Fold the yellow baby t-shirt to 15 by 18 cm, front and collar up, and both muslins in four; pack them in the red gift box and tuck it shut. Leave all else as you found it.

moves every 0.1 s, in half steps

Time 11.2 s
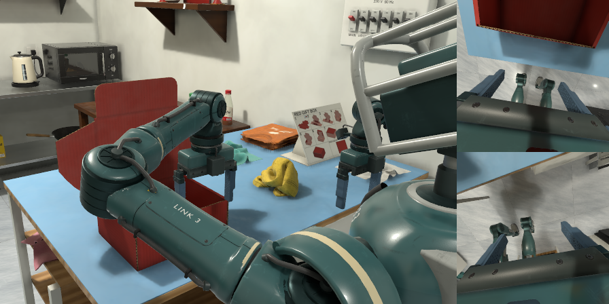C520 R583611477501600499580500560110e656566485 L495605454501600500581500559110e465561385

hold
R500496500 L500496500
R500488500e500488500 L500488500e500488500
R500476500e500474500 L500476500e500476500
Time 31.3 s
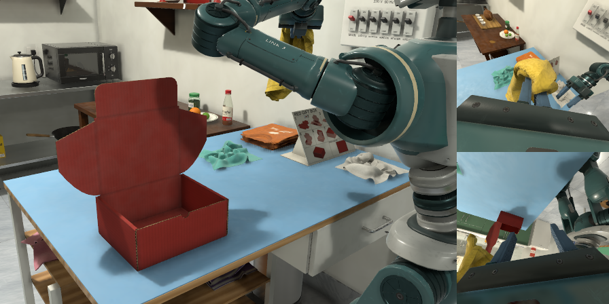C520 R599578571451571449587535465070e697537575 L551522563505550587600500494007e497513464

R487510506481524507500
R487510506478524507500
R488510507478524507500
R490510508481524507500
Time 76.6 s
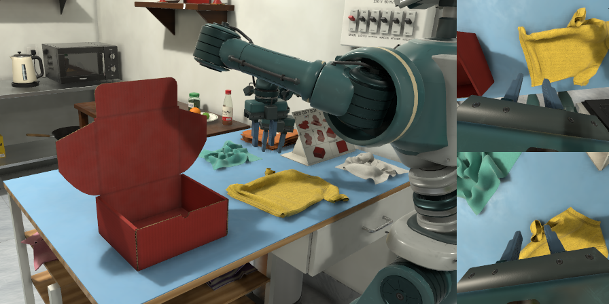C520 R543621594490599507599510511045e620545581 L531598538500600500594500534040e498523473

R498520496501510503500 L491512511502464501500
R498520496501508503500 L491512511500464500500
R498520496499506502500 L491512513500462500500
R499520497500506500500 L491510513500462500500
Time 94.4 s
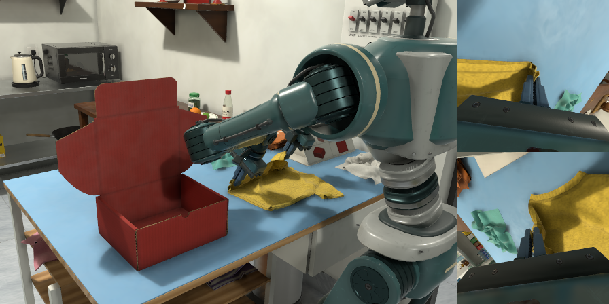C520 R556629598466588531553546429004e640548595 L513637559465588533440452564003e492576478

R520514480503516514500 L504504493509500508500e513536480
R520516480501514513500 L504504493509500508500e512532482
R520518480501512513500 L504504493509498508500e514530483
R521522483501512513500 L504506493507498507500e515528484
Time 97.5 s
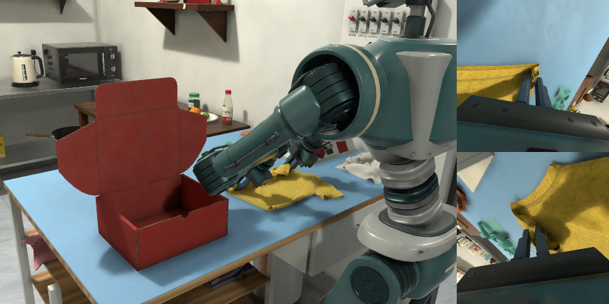C520 R557638596457581540532555423016e644559593 L514638556455579542445438557016e499591469

hold
hold
hold
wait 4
R510498492 L508498491
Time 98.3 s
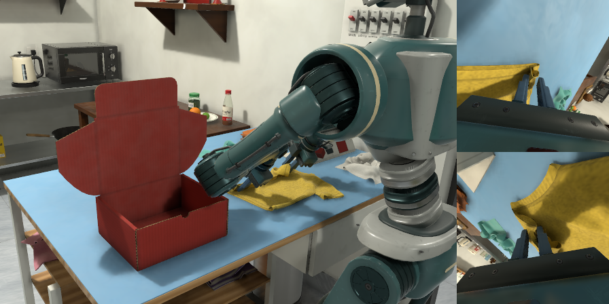C520 R558638596457581540532555423018e644559593 L515638556455579543445438557018e499592469

R519496482e513496499 L518496483e511514488
R530494472e520494499 L528494476e519526482
R535490468e527496499 L533492472498502499500e523530479
R537488469498500496500e527492499 L530488472493508500500e519524482
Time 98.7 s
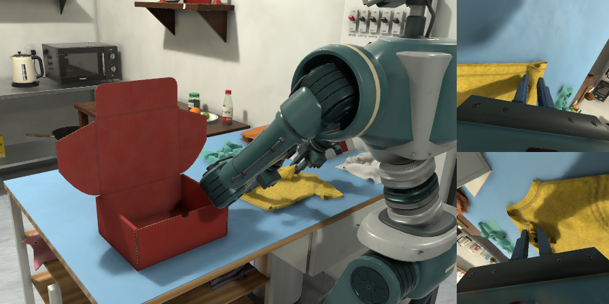C520 R564636590457581540532555423018e649558593 L520637551456579542445439557018e503596465

R534484474496498492500e522484500 L528484476487514498500e518518488
R529478478493496488500 L526478479481520497500e511510495
R529472481490496486500 L526474479476524496500
R528468483488494485500 L523468479475526498500
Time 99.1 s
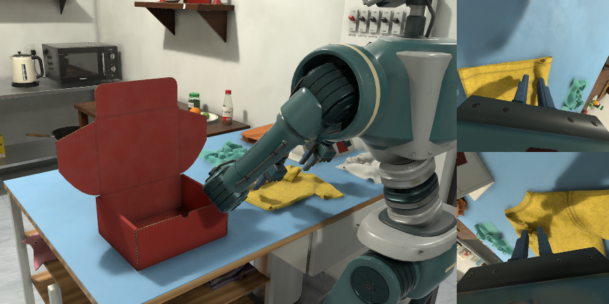C520 R571630585464587533539547421018e654553593 L527631545465586536456450575018e505598464

R527466484488494485500 L519464482473528497500
R526466486489496483500 L518466483474528495500e481474526
R522466486491496484500 L514468486474528495500e477468528
R518472488492496487500 L512470486478528497500e481472521
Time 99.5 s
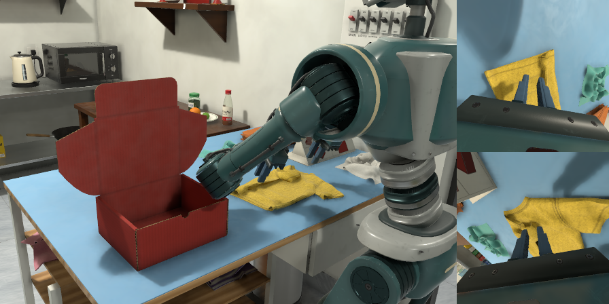C520 R576624582472592526546537419018e657547593 L530625542473592527471465589018e501593469

R517476489492496490500 L509474489482530498500
R516478491493496493500 L505476489486534500500
R513480492494498494500 L501476488489536502500
R513480492497498493500 L497476486490536501500e472470498
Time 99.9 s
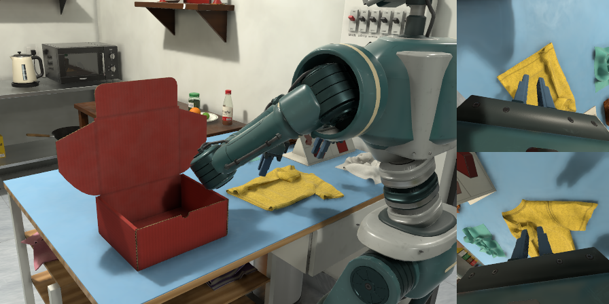C520 R580618579478595520550529419018e659543593 L531618539480595523499476597018e497588471

R513480492497498493500 L496476485490536501500e462454499
R510480492496498495500 L494476484490536501500e466456497
R511482491494498494500 L491476484490534501500e467454495
R510482492494498494500 L489478483490534501500e468452493
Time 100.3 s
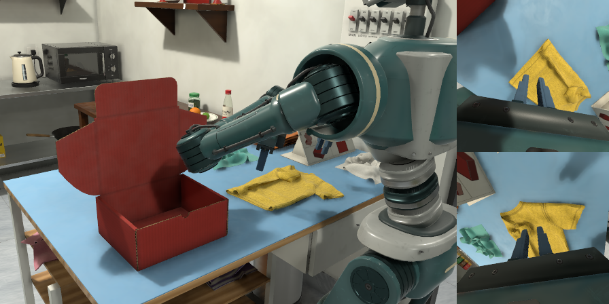C520 R583614577482597517553524419018e660541593 L530613535485597521526484595018e489578470

R509482494496498495500 L488478482489536502500e475460491
R510484492496498495500 L491480482489536502500e481472490
R510486492496498495500 L489482483490532501500
R507492497 L492488490493520500500
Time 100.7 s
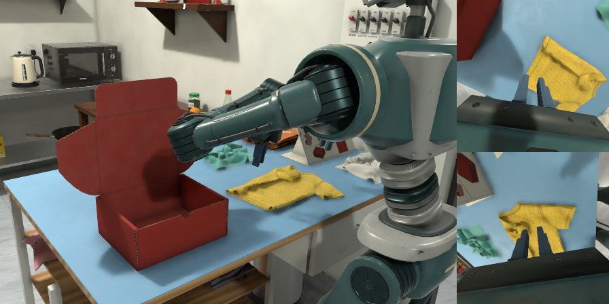C520 R585610576485598514555520419018e661539592 L527609532489598517549491587018e484571468

R501498498498500499500
R500500500
hold
L501500498500502500500
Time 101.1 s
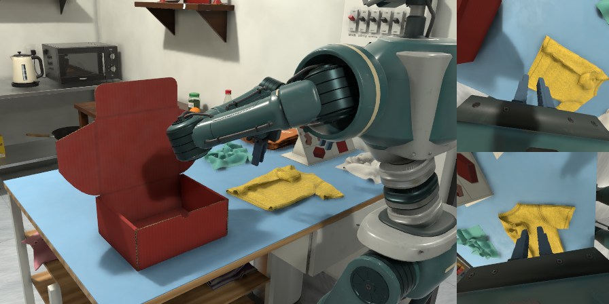C520 R585610576485598513555519419018e661539592 L527608531489598516550491586018e484570467

R504494498499498497500 L496494492496516499500
R506488494496498495500 L490486486493530500500
R507486493496498495500 L489484483490536501500
R509488494496498495500 L491486484489536502500
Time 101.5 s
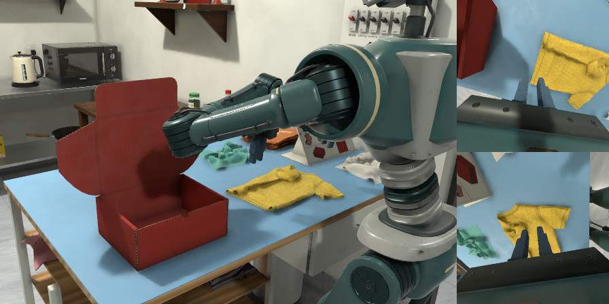C520 R586608575488599511557516419018e662538592 L525606529492599514566495575018e482568465

R509490494494498494500 L493486486489536502500
R508492496494498494500 L494488487490536501500
R508494496496498495500 L497492491490536501500e487464498
R508494496496498495500 L498492492490536501500e489460505
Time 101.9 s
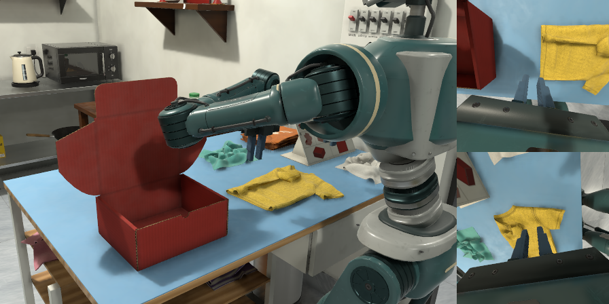C520 R588606573492599507559510420018e662537592 L524603526494600507586502551018e480562465

R509494494496498495500 L502492494492536502500e493476503
R508496496498496496500 L504496493496536499500
R508496496 L504498493496536499500
R508496496498498499500 L503496495496536499500
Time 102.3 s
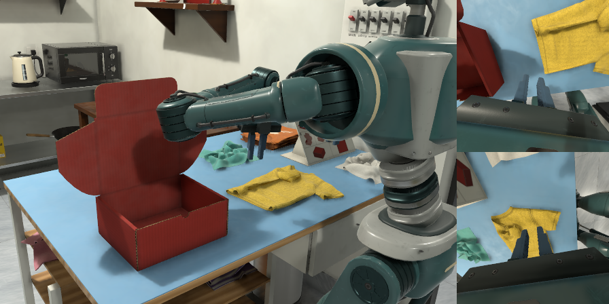C520 R590605572494600505561508421018e662536592 L525602524495600505597503524018e479559465

R507496497497498498500 L505496496498538499500
R507496497 L503496495498538499500
R505496496499496497500 L503496495497536501500
R505498496499496497500 L505496496496536499500
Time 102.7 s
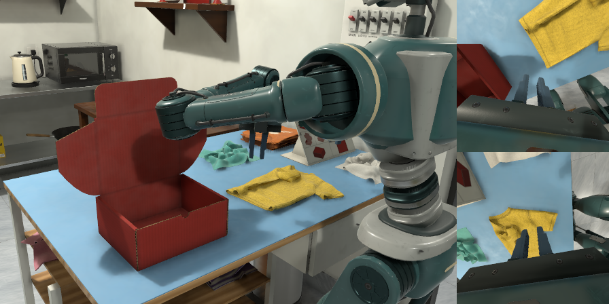C520 R591604571496600504563505422018e663536592 L526601523497600504600503496018e479557464

R507498497498498499500 L505498496496538499500
R507496497497498498500 L502498497497536501500
R505496496 L503498495498536499500
R504498498499496497500 L503498495497538498500
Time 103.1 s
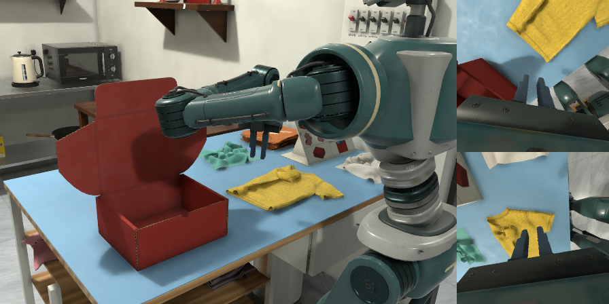C520 R592603571497600502564503423018e664536591 L527601522499600503594502467018e478557464

R506498499499496497500 L503498495496538499500
R506500499498498499500 L505498496497536501500
R505500496497498498500 L505498496497536501500
R505500496 L503500495497536498500
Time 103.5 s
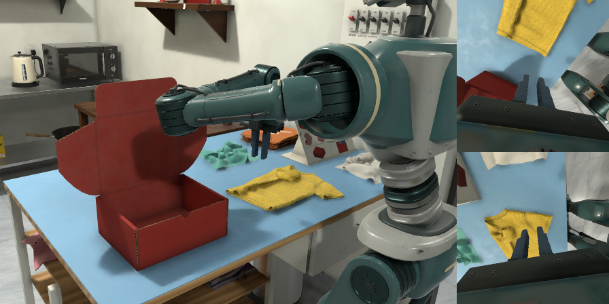C520 R594603570499600500566501425018e664536591 L528600521500600501581501442018e478556465

R503498499498498499500 L502500497497530498500
R503500499 L501500498497520501500
L501500498499510502500
hold
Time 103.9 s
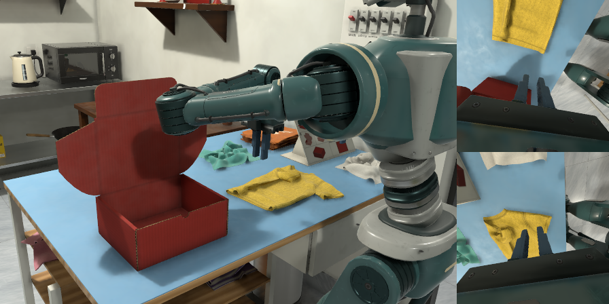C520 R594603570499600500566500425018e665536591 L528600521500600499573500431018e478555465

hold
R499508490501502498516 L504510501501500498516
R499520480500508500500 L511524502
R499532468500512500500e479508506 L517538504500502500500
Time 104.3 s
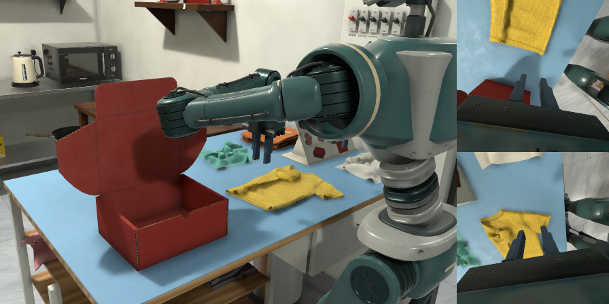C520 R594606567500600500563500422034e664536592 L529604521501600500572500431032e479557465

R499542461500516500500e473510508 L520546506e507518512
R497546462500518500500 L521552504
R497548465500516500500 L520552506
R499548468500516500500 L520552506500502500500
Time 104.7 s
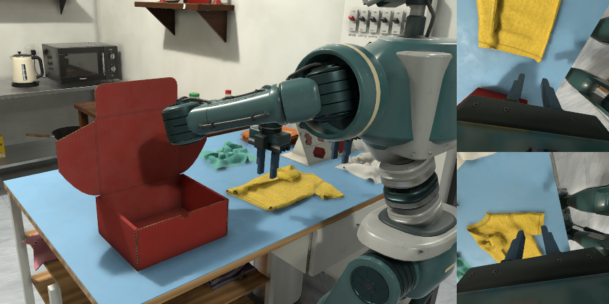C520 R594615560500600501554500416034e657540594 L534614522500600500572499431034e481562468

R502548472499518502500 L518552505
R503550478500518500500 L517552504502502501500
R502550482500516500500 L517552504
R502550487500516500500 L516554506501502498500
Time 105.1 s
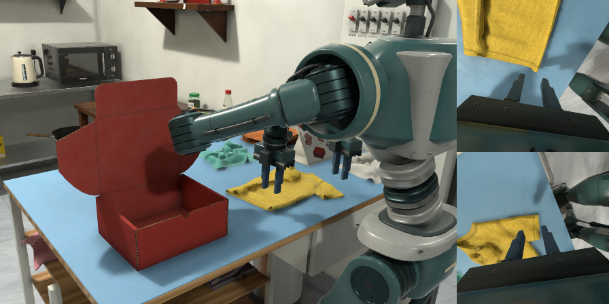C520 R594626555500600501542500409034e652547594 L538626523500600500571500429034e484568470

R505550489500514500500 L514554504
R506552492500512500500e491524499 L513552506500502500500
R503550495499510502500 L511552505
R502542497499508502500 L508544503502502501500
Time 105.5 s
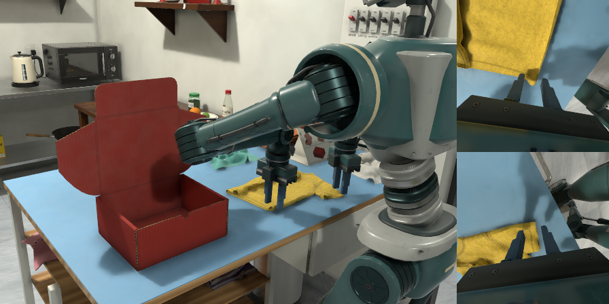C520 R595638553500600500533500406034e650554593 L541638524500600500570500429034e488574471

R501530498500506500500 L506530502
R501516498 L504514501
hold
L500500500
hold
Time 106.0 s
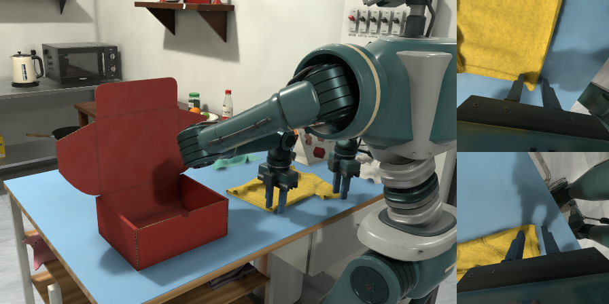C520 R595642552500600500531500405034e650556593 L541642525500600501570501428034e489576471

R499500502
R499504504 L500504500
R498506506 L500506500
R499506504 L500506500
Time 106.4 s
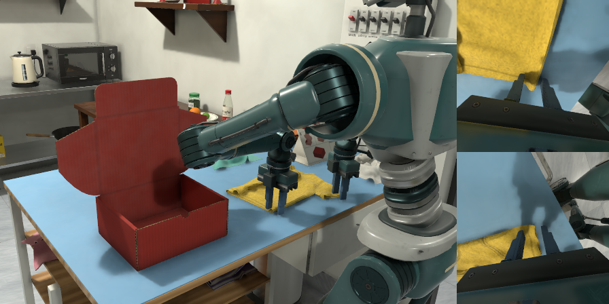C520 R595643553500600500531500405034e650556593 L541643525500600501570501428034e489577471

R499504502 L500506500
hold
hold
hold
R499504504500500500466 L498506503498500499466
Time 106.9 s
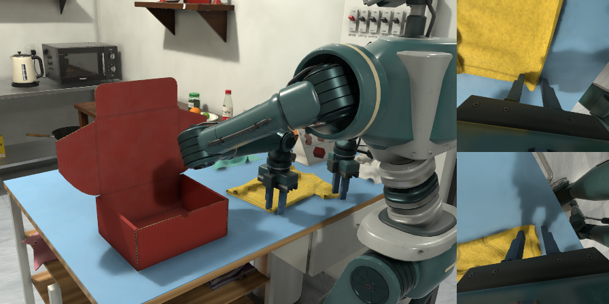C520 R595643553500600501531500405034e650556593 L541643525500600501570501428034e489577471

R499504509 L493504507
R497504512 L493504507
R497504512498500499500 L490504508
R499504509 L494504506
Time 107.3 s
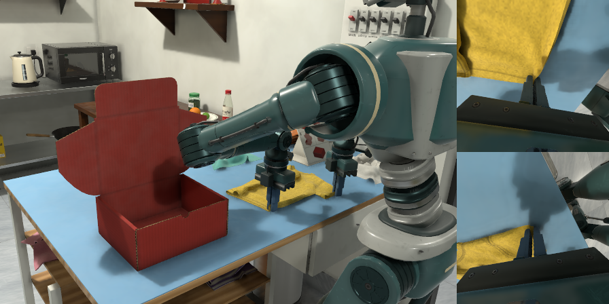C520 R594643556500600501531501405004e650556593 L540643527500600501569500428003e489576471

R499504504 L496504502
hold
hold
R500502500
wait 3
R498494503498496499500 L497500501498500499500
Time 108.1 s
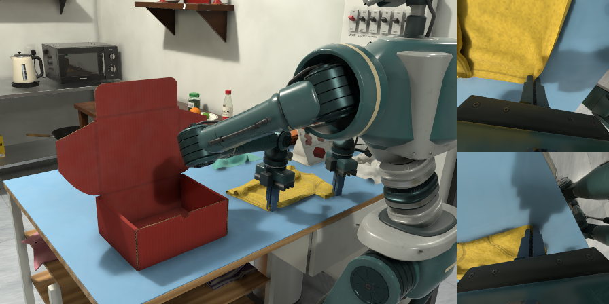C520 R594643556500600500531500405004e650556593 L540643527500600500569500428003e489576472

R494482506495494497500 L497496501497500498500
R489470509493490496500 L499490502494500494500
R487462513493488496500 L499486502494500494500
R486462514493486493500 L499486502494498494500
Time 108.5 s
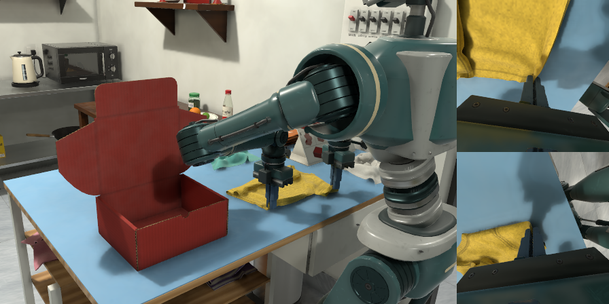C520 R592637558503600496537495407004e650552594 L539641527504600497569495428003e488575472

R483466515493486493500 L500488500493498493500
R482470517492484494500 L497490501493500493500
R481472518492482494500 L498492503493500493500
R476474522492480494500 L497492505491498492500
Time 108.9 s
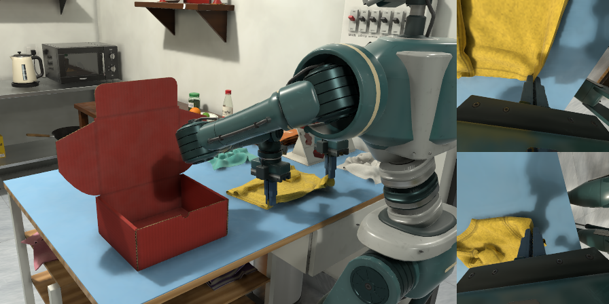C520 R588629562509599491548488413003e647547595 L539639527509599492569488429003e488574472

R475476524490478493500 L494492506491498492500
R471476526489478495500 L494492506491498492500
R471480526489480495500 L494494506491498492500
R472486527489480495500 L494496506492500490500
